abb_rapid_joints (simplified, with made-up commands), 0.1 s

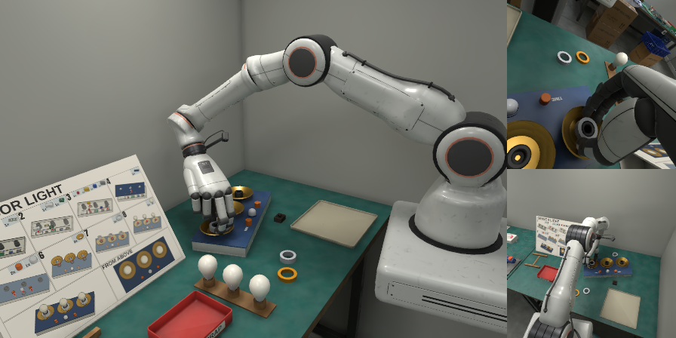R joints 7 60 62 -19 111 168, 629 -20 63, 0 0 -100, -81 58 0, 37, tips 20 34 177, 34 91 177, 8 93 177, -15 61 79, -31 60 72. Torso joints 576. Base. Camera 151 775 594, 39 -84 -37, -91 -41 -1
MoveAbsJ [6.6,59.8,62.3,-19.4,111.3,168.2], v10, fine, tool0;
g_MoveTo 36.6;
Set_thumb [20.3,34.3,177.2];
Set_index [33.5,91.4,177.1];
Set_middle [8.3,93.1,177.3];
Set_ring [-14.7,61.0,79.2];
Set_little [-31.2,59.5,71.9];
Set_torso [576.1];
Set_base [0.0,0.0,0.0];

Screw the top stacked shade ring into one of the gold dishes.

MoveAbsJ [4.7,60.8,59.9,-26.7,116.1,159.0], v300, fine, tool0;
g_MoveTo 38.9;
Set_thumb [21.3,34.3,176.2];
Set_index [33.7,93.7,177.2];
Set_middle [8.3,95.5,177.2];
Set_ring [-15.1,61.5,78.8];
Set_little [-30.2,58.8,72.8];
Set_base [-0.1,-0.1,0.0];
